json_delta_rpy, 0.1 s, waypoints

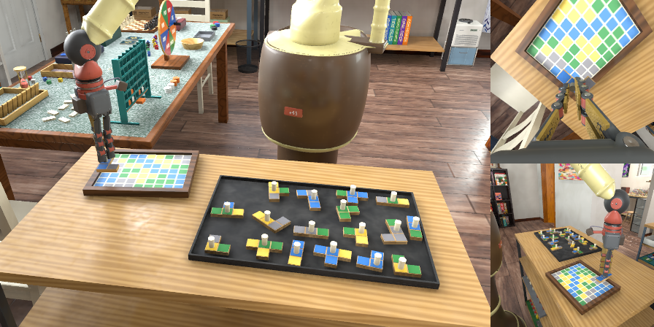R 675 -366 102, 0 1 -100, 35 94 1, 11. Camera 1436 408 668, -78 -37 -51, -43 90 0

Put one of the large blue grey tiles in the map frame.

{"arm": {"position": {"x": 6.1, "y": -17.4, "z": -4.5}, "rotation": {"roll": -0.4, "pitch": -0.2, "yaw": -1.0}, "grip": 0.00}}
